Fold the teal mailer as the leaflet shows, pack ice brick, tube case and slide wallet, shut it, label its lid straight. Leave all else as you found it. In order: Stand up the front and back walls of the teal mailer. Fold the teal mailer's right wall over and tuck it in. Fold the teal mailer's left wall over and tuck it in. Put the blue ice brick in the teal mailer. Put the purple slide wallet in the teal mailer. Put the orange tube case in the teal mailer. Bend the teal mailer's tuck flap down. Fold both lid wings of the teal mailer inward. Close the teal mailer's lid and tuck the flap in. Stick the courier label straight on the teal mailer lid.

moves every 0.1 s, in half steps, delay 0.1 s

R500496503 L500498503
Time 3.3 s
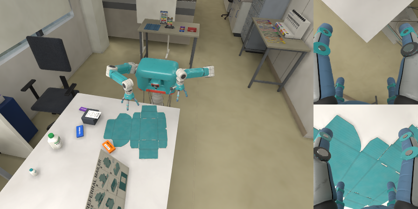C546 R446772510499600500598501481126t500427623i572500623m500572623r428500623e404729568 L550755521500600500402500519126t500573623i573500623m500427623r427500623e614716554

R500494503 L500494503
R501486501e499506496 L500486503e501502493
R501476501e497504492 L500476503e501498487
R500466503e497494494 L501468501e501488487
R500458503e499482496 L501458501e500478492
R500450503e503476497 L500450503e499472493
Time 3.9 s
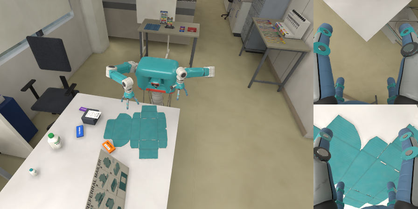C546 R446768510499600500598501481126t500427623i572500623m500572623r428500623e404729567 L550751521499600500402499519126t500573623i573500623m500427623r427500623e614715552

R501444501e506474497 L500442503e497470492
R501446501e506472497 L501446501499500499500e497470494
R500452503e504472499 L501454501e499470496
R500460503e501472499 L500460503e499470496
R500460500e501470499 L500458503e500468497
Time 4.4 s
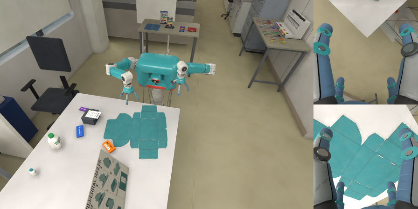C546 R446755510499600500598501481126t500427623i572500623m500572623r428500623e405721566 L550738521500600500402500519126t500573623i573500623m500427623r427500623e613707550

R501456501e503468500 L500456503e500466497
R500454503e503466500 L501454501e499466496
R500452503e503466500 L499452501e499466496
R501456501e501468499 L499456501e499466496
R501458501e501466499 L500456503e500466497
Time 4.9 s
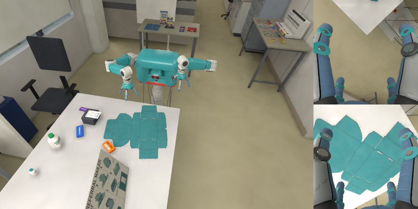C546 R446745510499600500598501481126t500427623i572500623m500572623r428500623e406712565 L550727521500600500402500519126t500573623i573500623m500427623r427500623e613698549

R501454501e501466499 L501456501e500466497
R500454503e501466499 L501454501e500464497
R499452501e501464499 L501452501e499464496
R499454501e501464499 L500452503e499464496
R501454501e503466497 L500454503e499464496
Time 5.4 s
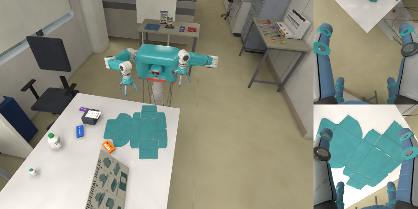C546 R446732510499600500598501481126t500427623i572500623m500572623r428500623e407703565 L550714521500600500402500519126t500573623i573500623m500427623r427500623e613688548

R501452501e503466497 L499452501e499464496
R500452503e503464497 L500452500e497464494
R500454503e501466499 L501454501e499466496
R501456501e503470497 L500456503e497470494
R501460501e503474497 L500460503e499472493
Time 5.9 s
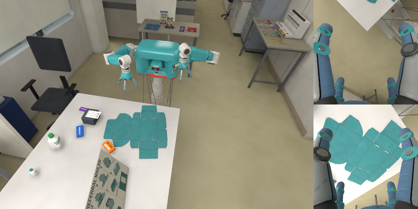C546 R446720510499600500598501481126t500427623i572500623m500572623r428500623e408693564 L550702521500600500402500519126t500573623i573500623m500427623r427500623e612678546

R500468503e500478497 L500470503e501476493
R500480503e500490497 L500480503e501488493
Re503502497 Le499500493
hold
hold
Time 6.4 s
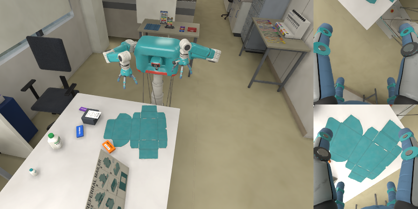C546 R446714510499600500598501481126t500427623i572500623m500572623r428500623e408689564 L550696521500600500402500519126t500573623i573500623m500427623r427500623e612673545

R500494503
L500494503
hold
B496500506
B489500518
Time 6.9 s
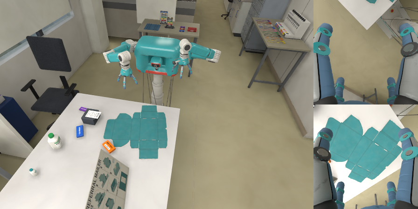C546 R446714510499600500598501481126t500427623i572500623m500572623r428500623e408689564 L550696521500600500402500519126t500573623i573500623m500427623r427500623e612674545

B481500533
R506492509 L506494511 B474500546
L504494510 B467501559
R504496501500498500500 B462501571
L501498501 B458502582
